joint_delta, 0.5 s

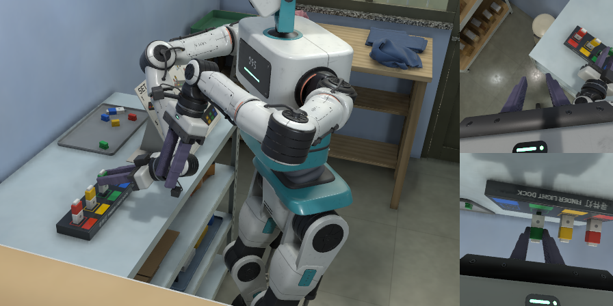R joints 89 -10 -138 89 -130 101 -27, 525 -123 88, 73 -58 -37, 62 78 0, 29. L joints 103 47 -90 127 -97 91 -93, 425 170 251, 34 4 -94, 12 -99 0, 46. Torso joints 384. Base. Camera 708 1246 962, -33 -80 -50, -93 35 4

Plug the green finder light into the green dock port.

R478496486479489485502489 L499499500497500500498500 B500500500
